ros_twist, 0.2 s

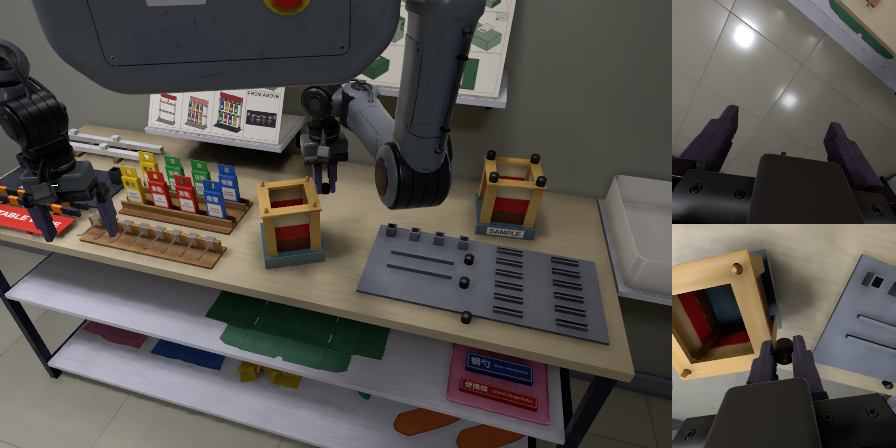R 351 -123 972, 0 0 -100, 8 -100 0, 20. L 150 320 1050, 0 0 -100, 0 -100 0, 94. Base. Camera -544 -45 1555, 79 -9 -61, -12 -99 -1

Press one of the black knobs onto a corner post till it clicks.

right_twist: {linear: {x: 0.207, y: 0.092, z: 0.042}, angular: {x: 0.00, y: 0.00, z: 0.00}}
right_gripper: {position: 0.000}
left_twist: {linear: {x: 0.000, y: 0.000, z: 0.000}, angular: {x: 0.00, y: 0.00, z: 0.00}}
left_gripper: {position: 0.094}
cmd_vel: {linear: {x: 0.000, y: 0.000}, angular: {z: 0.00}}
